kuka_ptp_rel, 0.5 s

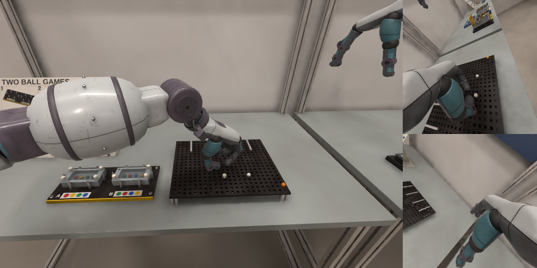R joints 55 89 18 94 89 -90 4, 602 -677 1138, 0 0 -100, 100 0 0, 119, tips 21 -14 152, 30 130 154, 6 130 155. L joints 126 14 -88 99 90 -55 1, 637 -263 873, 0 1 -100, -10 99 1, 6, tips 24 -39 134, 26 -78 136, 9 -54 93. Torso joints 275. Base. Head -23 31. Camera 262 -36 1247, 79 -34 -52, -39 -92 0

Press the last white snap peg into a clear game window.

R: PTP_REL {A1 0.08, A2 -0.44, A3 0.17, A4 0.01, A5 -0.36, A6 -0.31, A7 -0.10}
L: PTP_REL {A1 -1.23, A2 -0.51, A3 -1.04, A4 0.21, A5 -2.35, A6 1.11, A7 2.35}
L: GRIP(6.6)
SET_torso({t1 1.2})
